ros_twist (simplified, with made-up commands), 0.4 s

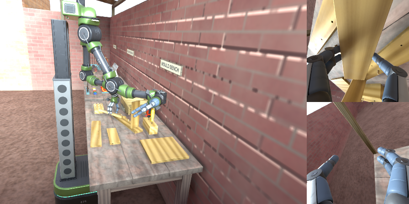R 304 -727 355, -88 -37 -31, -18 84 -51, 94, tips 0 -56 145, 12 55 147, -12 55 146. L 271 -82 92, -16 -37 -92, 71 61 -37, 68, tips 0 41 144, 12 -44 146, -12 -44 147. Base. Camera 13 -1671 745, 35 88 -31, 94 -34 8

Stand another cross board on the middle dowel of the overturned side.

right_twist: {linear: {x: 0.000, y: 0.000, z: 0.000}, angular: {x: 0.00, y: 0.00, z: 0.00}}
right_gripper: {position: 0.094}
right_thumb: {thumb_x: 0.000, thumb_y: 0.000, thumb_z: 0.000}
right_index: {index_x: 0.000, index_y: 0.000, index_z: 0.000}
right_middle: {middle_x: 0.000, middle_y: 0.000, middle_z: 0.000}
left_twist: {linear: {x: 0.032, y: -0.012, z: 0.034}, angular: {x: -0.20, y: 0.41, z: 0.54}}
left_gripper: {position: 0.053}
left_thumb: {thumb_x: 0.000, thumb_y: 0.000, thumb_z: 0.000}
left_index: {index_x: 0.000, index_y: 0.000, index_z: 0.000}
left_middle: {middle_x: 0.000, middle_y: 0.000, middle_z: 0.000}
cmd_vel: {linear: {x: 0.000, y: 0.000}, angular: {z: 0.000}}
